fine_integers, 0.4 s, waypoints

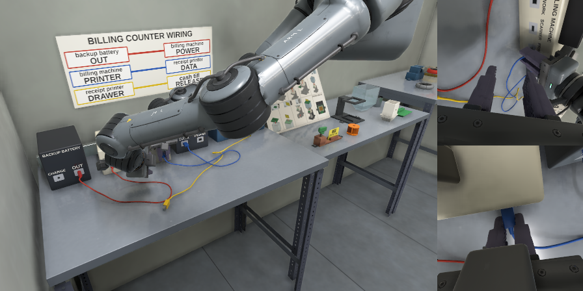R 579 -11 47, 16 -25 -96, -85 -53 0, 16. L 573 149 110, 9 -79 -60, 7 -60 80, 40. Base. Camera 250 851 560, 12 -88 -46, -99 -13 -1
57913,-1137,4713,25994,-14399,3929,1564,57256,14854,10989,22177,1268,671,3982,0,0,0

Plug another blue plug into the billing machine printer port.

58425,-1976,4866,25920,-14358,4091,0,57326,14774,11016,22176,1266,673,3982,5,-12,-4
